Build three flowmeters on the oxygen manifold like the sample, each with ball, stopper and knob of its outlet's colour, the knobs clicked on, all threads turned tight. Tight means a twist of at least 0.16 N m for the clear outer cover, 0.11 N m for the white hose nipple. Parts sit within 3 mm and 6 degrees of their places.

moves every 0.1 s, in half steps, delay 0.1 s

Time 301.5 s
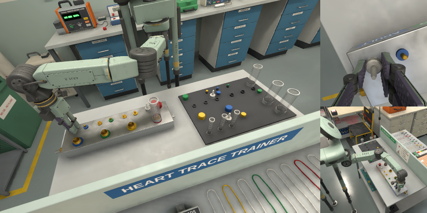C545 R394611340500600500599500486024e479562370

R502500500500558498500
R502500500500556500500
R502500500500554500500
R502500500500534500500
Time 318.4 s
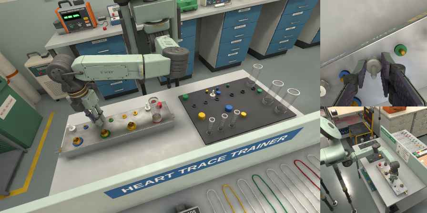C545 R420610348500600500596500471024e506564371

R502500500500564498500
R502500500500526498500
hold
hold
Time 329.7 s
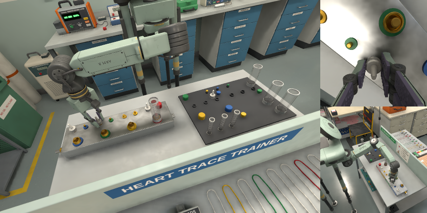C545 R420610348500600500447500415025e507547375

hold
R500500500500500500490
R500500500500526500500
R500500500500570500500
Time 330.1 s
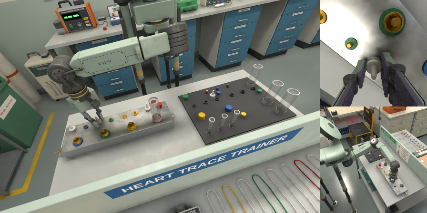C545 R420610348500600500447500415024e507547375

R500500500500602500500
R500500500500610500500
R500500500500614500500
R500500500500612500500
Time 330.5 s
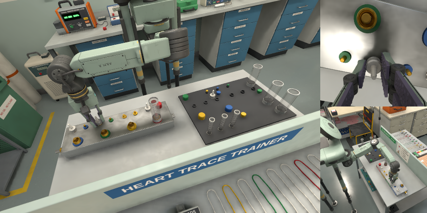C545 R420610348500600500407500462024e507551374

R500500500500612500500
R500500500500616500500
R500500500500612500500
R500500500500612500500
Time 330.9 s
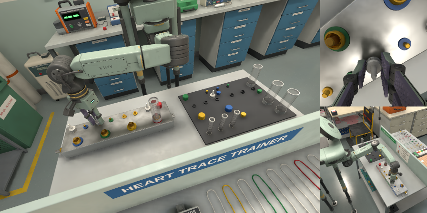C545 R420610348500600500409500542024e507556373

R500500500500614500500
R500500500500614500500e499528494
R500500500500612500500
R500500500500614500500
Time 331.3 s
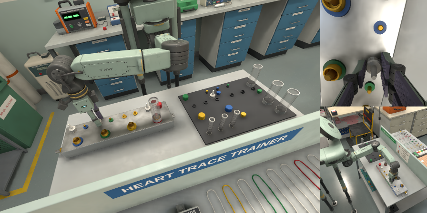C545 R420610348500600500468500595024e507560372

R500500500500616500500
R500500500500614500500
R500500500500612500500
R500500500500616500500
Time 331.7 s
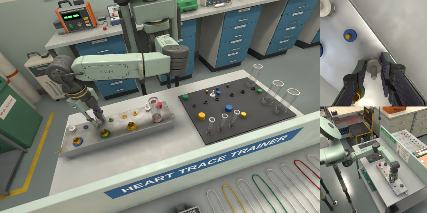C545 R420611348500600500539500592024e506564371

R500500500500616500500
R500500500500612500500e502488502
R500500500500612500500
R502500500500616500500
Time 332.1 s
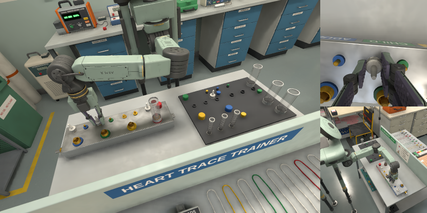C545 R420611348500600500597500525024e506564371

R502500500500614500500
R502500500500616500500
R500500500500588500500
R500500500500544498500
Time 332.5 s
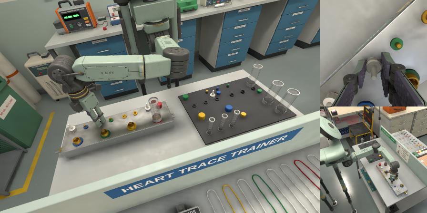C545 R420611348500600500583500445024e507566371

hold
hold
R502500500500500500510
hold
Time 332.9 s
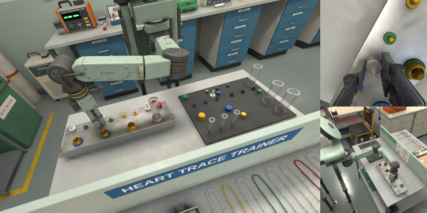C545 R420611348500600500571500429024e506566371

R500500500
hold
R500500500500492500500
R500500500500454500500
